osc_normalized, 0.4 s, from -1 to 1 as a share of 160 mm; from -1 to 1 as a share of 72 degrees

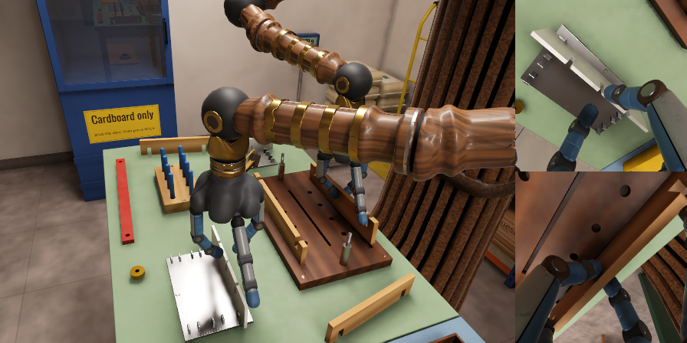R 335 70 926, -3 8 -100, -99 13 4, 5, tips 0 -13 178, 116 1 177, 0 12 178, -124 -1 174. L 670 201 951, 0 0 -100, -100 0 0, 18, tips 0 19 179, 146 0 158, 0 -18 179, -145 0 159. Base. Camera 829 722 1475, -32 -78 -53, -94 35 5

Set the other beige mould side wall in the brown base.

[-0.004, -0.015, -0.041, -0.028, -0.016, -0.001, 1.00, 0.000, 0.000, 0.000, 0.000, 0.000, 0.000, 0.000, 0.000, 0.000, 0.000, 0.000, 0.000, 0.000, 0.000, 0.000, 0.000, 0.000, 0.000, 0.81, 0.000, 0.000, 0.000, 0.000, 0.000, 0.000, 0.000, 0.000, 0.000, 0.000, 0.000, 0.000, 0.000, 0.000, 0.000]
